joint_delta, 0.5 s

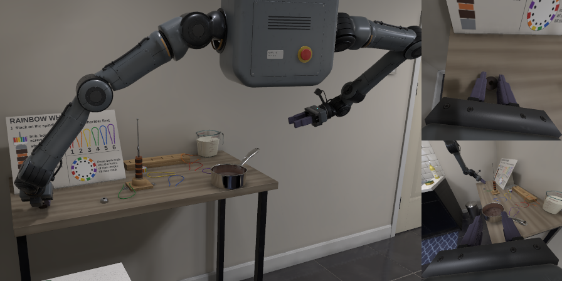R joints 53 88 -103 115 -11 47 -152, 288 -249 246, 7 96 -29, 100 -5 7, 43. L joints -1 64 -85 33 51 27 -72, 260 721 21, 73 -8 -68, -11 -99 0, 26. Torso joints 561. Base. Camera -1195 585 617, 92 -30 -26, -30 -95 2

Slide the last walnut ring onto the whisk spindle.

R501501501500498501500500 L591674422777451472377474 B500500500
